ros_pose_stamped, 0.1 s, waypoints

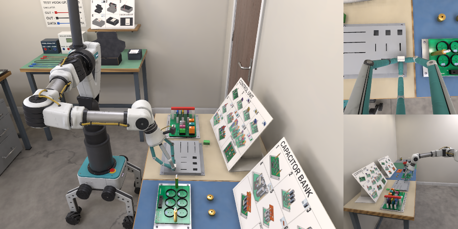R 546 -478 33, 38 1 -93, -43 -88 -18, 9, tips 0 -15 199, 15 9 199, 0 0 198. Base. Camera 651 -1330 799, -10 86 -51, 99 10 -2
pose: {position: {x: 0.5459, y: -0.4783, z: 0.0331}, orientation: {x: -0.952, y: 0.237, z: -0.185, w: 0.050}}
gripper: {position: 0.0093}
thumb: {thumb_x: 0.0000, thumb_y: -0.0153, thumb_z: 0.1987}
index: {index_x: 0.0151, index_y: 0.0091, index_z: 0.1986}
middle: {middle_x: -0.0001, middle_y: 0.0002, middle_z: 0.1975}
base: {forward: 0.0000, left: 0.0000, turn_left: 0.000}

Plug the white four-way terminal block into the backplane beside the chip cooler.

pose: {position: {x: 0.5476, y: -0.4774, z: 0.0321}, orientation: {x: -0.952, y: 0.237, z: -0.187, w: 0.051}}
gripper: {position: 0.0000}
thumb: {thumb_x: 0.0010, thumb_y: -0.0002, thumb_z: 0.1942}
index: {index_x: -0.0029, index_y: -0.0083, index_z: 0.1901}
middle: {middle_x: 0.0064, middle_y: -0.0022, middle_z: 0.1951}
base: {forward: 0.0000, left: 0.0001, turn_left: 0.000}
